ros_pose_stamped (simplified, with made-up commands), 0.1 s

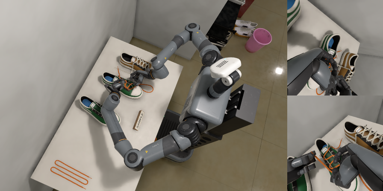R 471 -23 128, 36 75 -55, 62 -63 -46, 4, tips 17 32 108, 25 60 109, 6 44 75, -13 40 67. L 529 -1 168, -27 -95 -13, -53 3 85, 0, tips 17 -39 108, 24 -51 109, 6 -44 69, -13 -41 61. Base. Camera 324 526 1452, 3 -35 -93, -92 -38 11
right_pose: {position: {x: 0.4713, y: -0.0235, z: 0.1279}, orientation: {x: -0.847, y: -0.234, z: -0.314, w: 0.358}}
right_gripper: {position: 0.0036}
right_thumb: {thumb_x: 0.0166, thumb_y: 0.0319, thumb_z: 0.1078}
right_index: {index_x: 0.0251, index_y: 0.0601, index_z: 0.1087}
right_middle: {middle_x: 0.0056, middle_y: 0.0439, middle_z: 0.0749}
right_ring: {ring_x: -0.0131, ring_y: 0.0402, ring_z: 0.0666}
left_pose: {position: {x: 0.5292, y: -0.0015, z: 0.1676}, orientation: {x: 0.690, y: -0.302, z: 0.090, w: 0.652}}
left_gripper: {position: 0.0000}
left_thumb: {thumb_x: 0.0170, thumb_y: -0.0393, thumb_z: 0.1075}
left_index: {index_x: 0.0242, index_y: -0.0506, index_z: 0.1089}
left_middle: {middle_x: 0.0056, middle_y: -0.0440, middle_z: 0.0688}
left_ring: {ring_x: -0.0133, ring_y: -0.0413, ring_z: 0.0611}
base: {forward: 0.0000, left: 0.0000, turn_left: 0.000}

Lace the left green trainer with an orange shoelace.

right_pose: {position: {x: 0.4790, y: -0.0220, z: 0.1330}, orientation: {x: -0.836, y: -0.129, z: -0.345, w: 0.406}}
right_thumb: {thumb_x: 0.0176, thumb_y: 0.0319, thumb_z: 0.1078}
right_index: {index_x: 0.0248, index_y: 0.0602, index_z: 0.1087}
right_middle: {middle_x: 0.0056, middle_y: 0.0439, middle_z: 0.0750}
right_ring: {ring_x: -0.0131, ring_y: 0.0402, ring_z: 0.0667}
left_pose: {position: {x: 0.5292, y: -0.0013, z: 0.1675}, orientation: {x: 0.690, y: -0.302, z: 0.090, w: 0.651}}
left_thumb: {thumb_x: 0.0173, thumb_y: -0.0413, thumb_z: 0.1067}
left_index: {index_x: 0.0242, index_y: -0.0486, index_z: 0.1079}
left_middle: {middle_x: 0.0056, middle_y: -0.0439, middle_z: 0.0682}
left_ring: {ring_x: -0.0133, ring_y: -0.0413, ring_z: 0.0612}
base: {forward: -0.0001, left: 0.0000, turn_left: 0.000}
